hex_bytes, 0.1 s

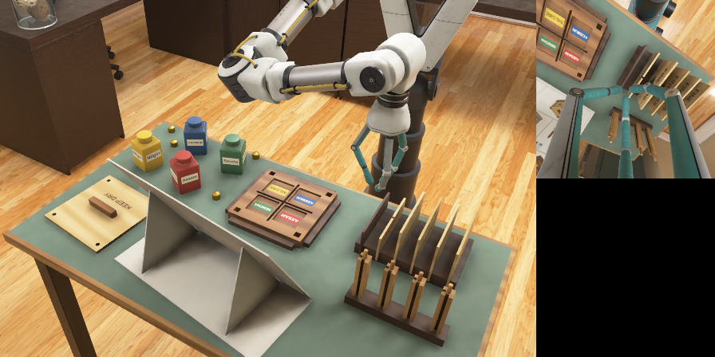R 237 707 871, 0 100 1, 86 1 -51, 15, tips 0 -14 198, 12 7 198, -12 7 198. Base. Camera 1691, 0 62 78, 100 0 0

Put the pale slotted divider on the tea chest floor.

814875882800800800DBD800800800800800800800800800800800800
